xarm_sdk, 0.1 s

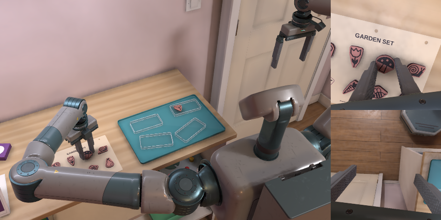R 455 -394 317, 0 0 -100, 0 100 0, 128. L 542 462 18, 0 0 -100, 45 -89 0, 39. Base. Camera -389 473 1073, 68 -27 -68, -37 -93 0
right.set_servo_cartesian([455.3, -394.3, 316.8, 180.0, 0.0, 179.9])
right.set_gripper_position(850)
left.set_servo_cartesian([541.6, 461.8, 18.3, 180.0, -0.1, 27.0])
left.set_gripper_position(258)
base.move(0.0, 0.0, 0.0)

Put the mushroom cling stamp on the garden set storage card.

right.set_servo_cartesian([455.3, -394.2, 316.8, 180.0, 0.0, 179.9])
left.set_servo_cartesian([541.5, 462.1, 16.2, 180.0, -0.1, 27.1])
left.set_gripper_position(193)
